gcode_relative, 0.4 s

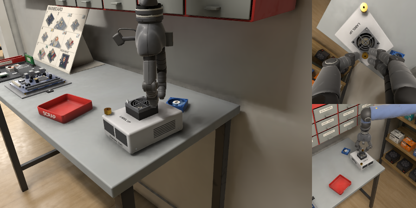R 653 -597 875, 1 0 -100, 96 27 1, 23, tips 0 -23 177, 15 22 178, -15 22 178. Base. Camera 96 -845 1140, 83 36 -43, 38 -92 -5

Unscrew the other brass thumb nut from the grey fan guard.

G91 G1 X0.5 Y1.3 Z0.6 A0.3 B0.0 C-16.3 S22.7
